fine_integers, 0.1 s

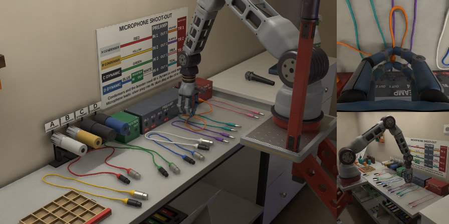R 728 -111 58, -1 0 -100, 1 100 0, 0, tips 18 -6 148, 18 8 148, -18 6 144, -18 -8 144. Base. Camera -308 1359 866, 56 -72 -41, -79 -62 0
72823,-11125,5794,-91,-31341,-44,0,1848,-560,14803,1842,755,14788,-1842,637,14377,-1842,-791,14398,0,0,0

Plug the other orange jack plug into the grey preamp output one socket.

73083,-11061,5005,-135,-31372,-43,0,1836,469,14325,1842,-557,14184,-1842,517,14318,-1842,-674,14346,2,4,0
